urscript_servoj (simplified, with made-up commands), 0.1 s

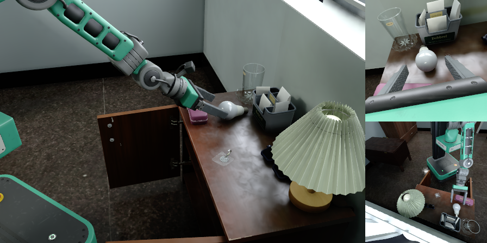R joints 23 45 39 62 13 -19 13, 688 -347 474, 64 -51 -57, -62 -78 0, 90. Torso joints 226. Camera -162 -774 1110, 67 44 -59, 54 -84 -1
servoj([0.4028, 0.7780, 0.6766, 1.0889, 0.2295, -0.3378, 0.2326])
rq_move(45)
set_torso([0.226])

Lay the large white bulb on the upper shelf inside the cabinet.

servoj([0.4181, 0.9173, 0.6199, 0.9605, 0.2128, -0.2963, 0.2097])
